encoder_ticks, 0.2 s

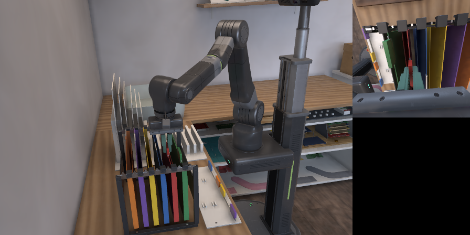R joints -44 35 68 -3 80 135, 497 320 273, 0 -7 -100, 100 -1 0, 7. Torso joints 425. Base. Camera 592 1194 766, -14 -91 -40, -98 17 -5
1544,2444,2820,2014,2960,3587,7,425,0,0,2048

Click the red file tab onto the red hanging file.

1544,2445,2819,2013,2961,3591,22,425,0,0,2048
